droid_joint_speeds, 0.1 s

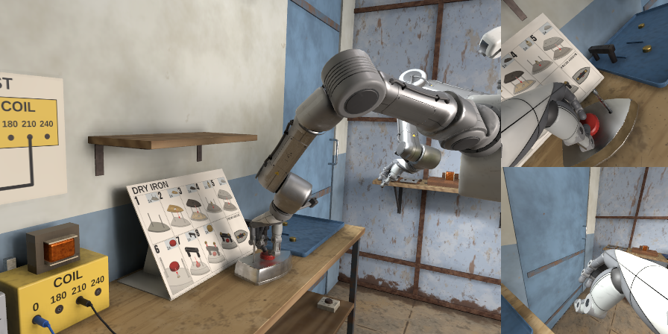R joints 111 28 -120 135 -130 102 19, 500 -149 200, 60 12 -79, 53 -80 28, 32, tips 15 27 134, 26 75 135, 7 75 136, -11 43 71. L joints 59 102 -99 106 -127 14 -125, 459 525 58, 1 -1 -100, -100 -4 -1, 3, tips 17 -36 120, 19 -63 120, 7 -47 80, -11 -43 71. Torso joints 742. Base. Camera -298 1240 448, 75 -64 -13, -65 -76 3

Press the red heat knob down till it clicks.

[0.00, 0.00, 0.00, 0.03, 0.00, 0.02, 0.02, 0.69, 0.000, 0.000, 0.000, 0.000, 0.000, 0.000, 0.000, 0.000, 0.000, 0.000, 0.000, 0.000, 0.14, 0.12, -0.08, 0.06, 0.29, 0.01, -0.29, 1.00, 0.012, -0.096, -0.050, 0.017, 0.082, -0.061, 0.000, 0.000, 0.000, 0.000, 0.000, 0.000, -0.001, 0.000, 0.000, 0.00]
